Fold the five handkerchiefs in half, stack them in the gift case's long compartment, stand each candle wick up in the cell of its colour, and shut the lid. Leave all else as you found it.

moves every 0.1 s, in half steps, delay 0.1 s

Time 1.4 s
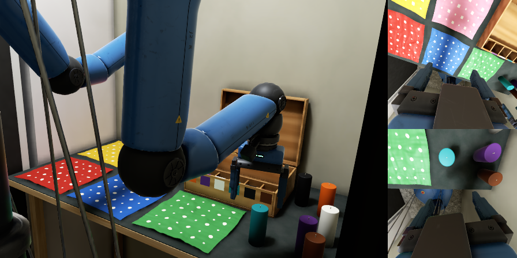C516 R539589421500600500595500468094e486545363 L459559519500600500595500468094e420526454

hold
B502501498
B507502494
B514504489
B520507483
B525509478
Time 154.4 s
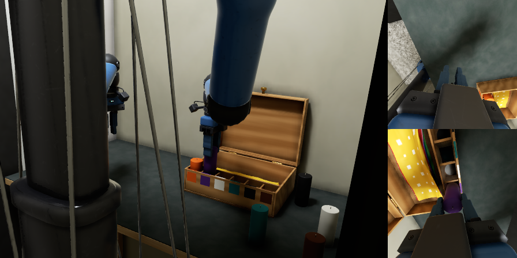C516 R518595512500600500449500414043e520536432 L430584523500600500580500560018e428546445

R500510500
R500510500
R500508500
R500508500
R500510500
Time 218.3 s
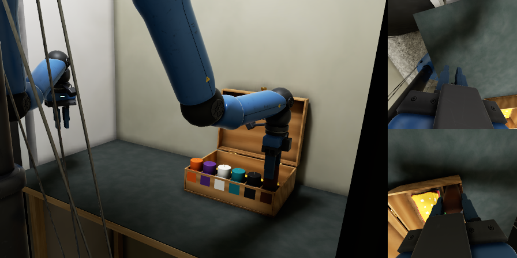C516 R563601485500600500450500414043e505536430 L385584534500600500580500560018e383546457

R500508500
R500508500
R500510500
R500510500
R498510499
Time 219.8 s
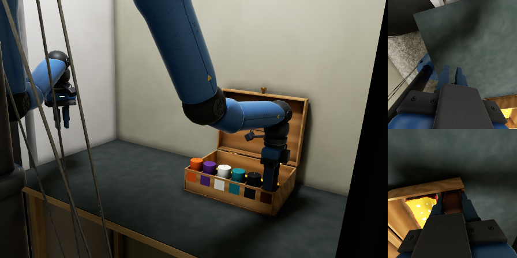C516 R563610485500600500450500414043e506536431 L385584534500600500580500560018e383546457

hold
R498500499500500500517
hold
hold
hold
hold
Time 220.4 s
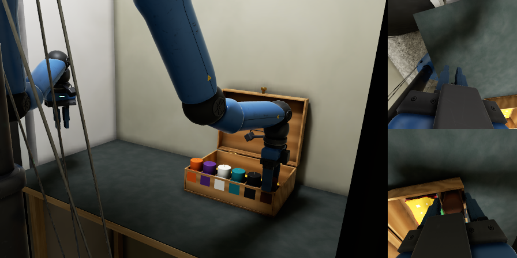C516 R563610485500600500450500414060e506536431 L385584534500600500580500560018e383546457

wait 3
R500476500
R500450500500498500497
R499434504502492497500
R498428509507484495500
R496432515509474495500
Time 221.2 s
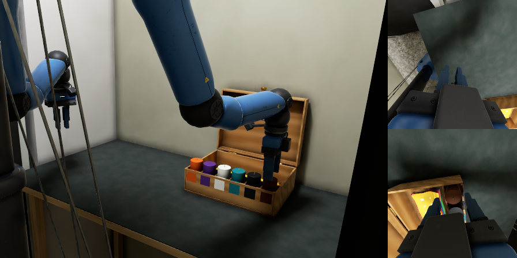C516 R563599486502600502453503412060e505537429 L385584534500600500580500560018e383546457

R491442521512470492500
R493450525511472486497
R495456526512474482495
R495460526511474480500
R493460528512476479500
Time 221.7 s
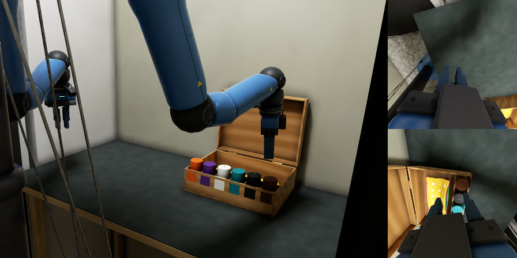C516 R561584492512598515479517404052e500539427 L385584534500600500580500560018e383546457

R492462529512476479500
R494464531512474479500
R494466531511474480500
R492466532511476480497
R494468533512476479500
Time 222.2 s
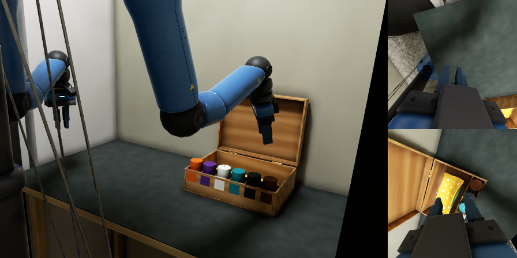C516 R559574500526592529508528404052e495541424 L385584534500600500580500560018e383546457

R493470535512474479495
R493468535513474480500
R493468535513476480500
R493470535512476479500
R493472535512474479500
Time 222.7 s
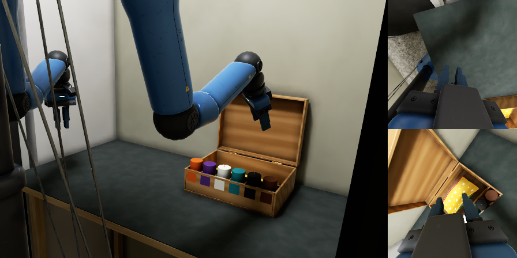C516 R557565510535581547536535413047e491542422 L385584534500600500580500560018e383546457

R496470538512474479500
R497470539512476479497
R497470539511480476500
R500470538511484473496
R502470540511486470500
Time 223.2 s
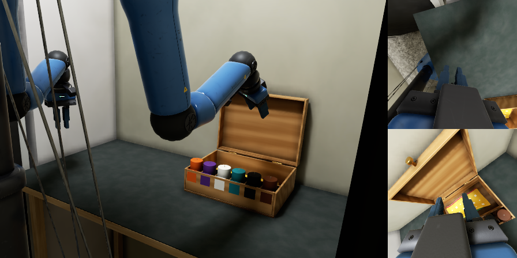C516 R556557521539567563561532428047e490543422 L385584534500600500580500560018e383546457

R505470542511486470500
R505470545511488470500
R508470547512488469500
R509470550512488469500
R510472549509488469497
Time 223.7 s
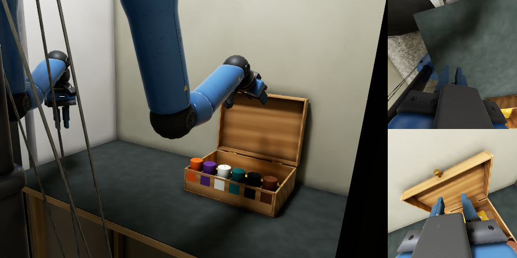C516 R558549533547547574577518439043e489542424 L385584534500600500580500560018e383546457

R511472550509488469500
R510474551511488470500
R508480542509490476500
R506484528506494482500
R503492512505496491500
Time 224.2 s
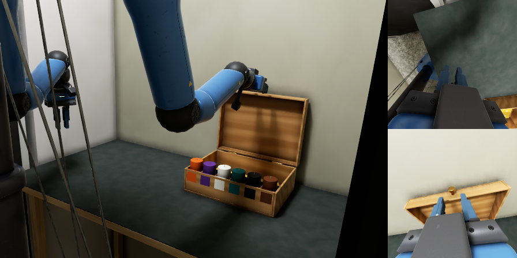C516 R561542546549528582586502448040e492540429 L385584534500600500580500560018e383546457

hold
R500498500500500500500
hold
hold
hold
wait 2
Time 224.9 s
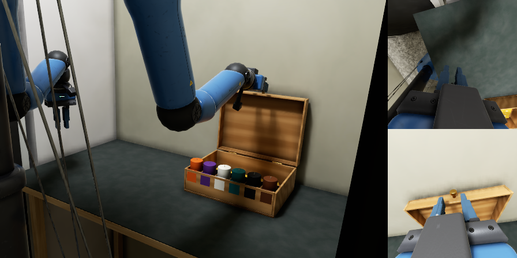C516 R561542547549526583586500449040e492540430 L385584534500600500580500560018e383546457

R502500501
R505502507
R507502508
R505502509
R505504509
R505502509
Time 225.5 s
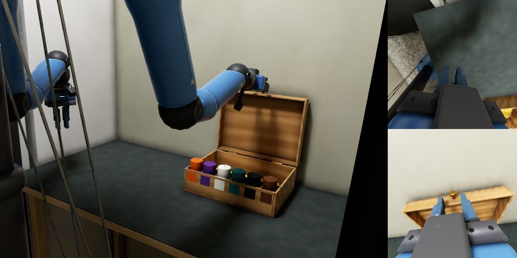C516 R562542549549526583586500449040e493539432 L385584534500600500580500560018e383546457

R507502508
R507502508
R507502508
R505502509
R505502509
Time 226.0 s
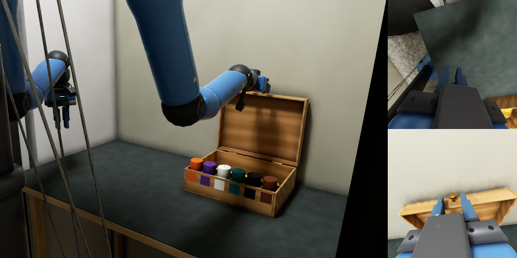C516 R564543552549526583586500449040e495538434 L385584534500600500580500560018e383546457

R504502508
R505502507
R507502508
R505502509
R505502509
